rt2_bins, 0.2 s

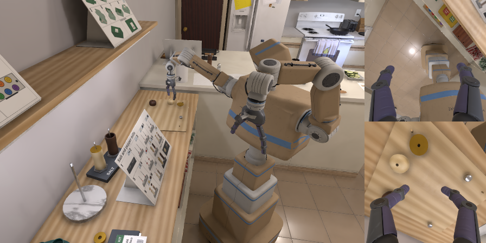R 146 -716 123, 0 0 -100, 11 99 0, 66, tips 0 -42 146, 0 41 146. L 377 157 375, 0 0 -100, 0 -100 0, 126, tips 0 75 146, 0 -74 147. Base. Camera 969 534 902, -49 -66 -56, -81 59 1

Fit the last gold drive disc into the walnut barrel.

0 98 121 110 127 127 93 120 128 128 128 128 128 128 128 128 128 128 128 128 0 128 128 128 128 128 128 128 128 128
